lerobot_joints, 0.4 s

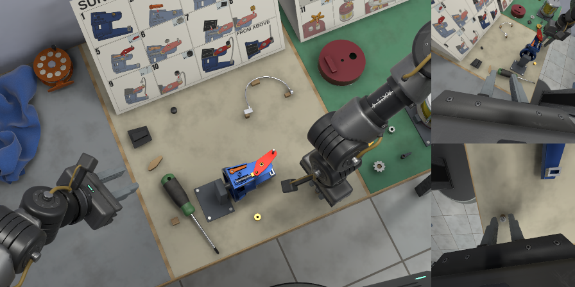R joints 97 11 -127 120 -56 -11 -89, 394 -126 27, 0 0 -100, 98 21 0, 24. L joints 113 63 -124 119 -29 14 -100, 504 248 213, 24 -66 -71, -94 -34 0, 30. Torso joints 737. Base. Camera 152 192 1372, 29 -10 -95, -36 -93 -1
{"right_j1.pos": 96.8, "right_j2.pos": 11.4, "right_j3.pos": -126.7, "right_j4.pos": 120.1, "right_j5.pos": -55.6, "right_j6.pos": -10.9, "right_j7.pos": -89.1, "right_grip.pos": 22, "left_j1.pos": 113.0, "left_j2.pos": 62.7, "left_j3.pos": -123.9, "left_j4.pos": 118.6, "left_j5.pos": -29.4, "left_j6.pos": 13.6, "left_j7.pos": -100.2, "left_grip.pos": 27, "t1.pos": 736.6, "forward.pos": 0.0, "left.pos": 0.0, "turn_left.pos": 0.0}

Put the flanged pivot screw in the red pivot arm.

{"right_j1.pos": 97.3, "right_j2.pos": 11.3, "right_j3.pos": -126.6, "right_j4.pos": 120.6, "right_j5.pos": -55.9, "right_j6.pos": -10.9, "right_j7.pos": -88.6, "right_grip.pos": 0, "left_j1.pos": 113.0, "left_j2.pos": 62.7, "left_j3.pos": -123.9, "left_j4.pos": 118.6, "left_j5.pos": -29.4, "left_j6.pos": 13.6, "left_j7.pos": -100.2, "left_grip.pos": 27, "t1.pos": 736.6, "forward.pos": 0.0, "left.pos": 0.0, "turn_left.pos": 0.0}
